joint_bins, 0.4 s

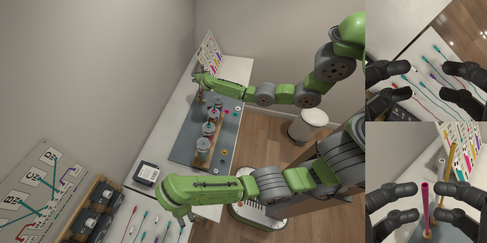R joints 5 3 54 37 105 72 -42, 666 -434 247, 44 -77 -47, -87 -50 0, 17, tips 18 -16 130, 18 16 131, -18 17 131, -18 -17 130. L joints 27 -3 87 31 64 -153 -8, 486 406 305, 0 0 -100, -71 71 0, 35, tips 18 25 130, 18 -25 130, -18 -25 130, -18 25 130. Torso joints 827. Base. Camera 388 485 1022, 27 -53 -81, -93 -34 -8

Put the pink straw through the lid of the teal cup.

127 127 128 129 127 129 128 34 128 128 128 128 128 128 128 128 128 128 128 128 128 128 128 128 128 128 128 70 128 128 128 128 128 128 128 128 128 128 128 128 128 128 128 128
